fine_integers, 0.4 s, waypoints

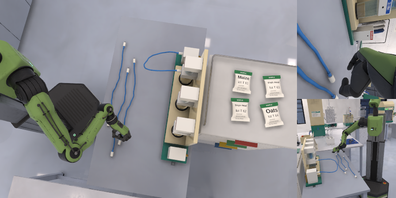R 195 -536 57, -61 -39 -69, 55 -84 -1, 14, tips 18 27 107, 17 67 107, 6 43 74, -10 40 66. Base. Camera 256 -725 1533, 15 17 -97, 74 -68 -1
19456,-53647,5652,25955,7793,-11122,1382,1758,2660,10668,1722,6741,10735,647,4343,7413,-1000,4010,6570,0,0,0

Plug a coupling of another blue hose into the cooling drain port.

18748,-53400,5312,26151,7449,-10862,1416,1757,2667,10667,1697,6780,10726,646,4354,7383,-998,4010,6580,-14,0,-3
